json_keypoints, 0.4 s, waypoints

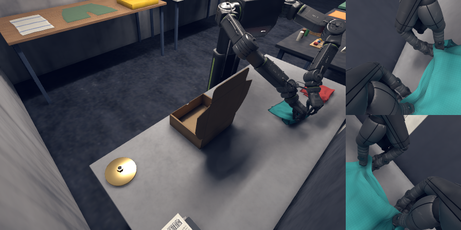R 635 3 46, 15 2 -99, 83 54 13, 0, tips 13 33 105, 21 45 106, 6 47 107, -8 36 47, -18 35 42. L 621 104 45, 14 2 -99, -95 30 -13, 0, tips 12 -29 105, 20 -42 106, 2 -40 105, -8 -36 47, -18 -35 43. Base. Camera 1104 -864 796, -66 22 -71, 31 95 1
{"right": {"points": [617.5, 0.4, 165.0, 626.6, -2.6, 45.0, 643.4, 8.4, 47.7], "thumb": [13.3, 33.3, 105.4], "index": [21.2, 45.5, 105.8], "middle": [5.6, 46.7, 106.5], "ring": [-8.2, 35.8, 46.7], "little": [-18.2, 34.8, 42.3]}, "left": {"points": [604.0, 100.9, 163.3, 611.5, 106.9, 43.3, 630.5, 100.9, 45.8], "thumb": [11.7, -29.2, 104.7], "index": [19.6, -42.4, 105.6], "middle": [1.8, -40.2, 105.3], "ring": [-8.3, -35.8, 47.1], "little": [-18.4, -35.0, 43.0]}, "base": [0.0, 0.0, 0.000]}

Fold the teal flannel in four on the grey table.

{"right": {"points": [644.2, 2.4, 141.2, 655.2, -0.9, 21.3, 673.8, 11.2, 24.8], "thumb": [13.3, 29.3, 104.4], "index": [20.0, 52.7, 105.9], "middle": [5.6, 52.7, 105.5], "ring": [-8.2, 34.8, 49.7], "little": [-17.2, 33.8, 46.3]}, "left": {"points": [628.9, 105.0, 140.7, 639.4, 110.9, 20.7, 660.5, 104.2, 24.4], "thumb": [12.7, -28.2, 103.7], "index": [20.6, -51.5, 106.6], "middle": [4.8, -50.2, 105.4], "ring": [-8.3, -34.8, 50.1], "little": [-17.4, -33.0, 46.0]}, "base": [-0.1, 0.1, 0.000]}
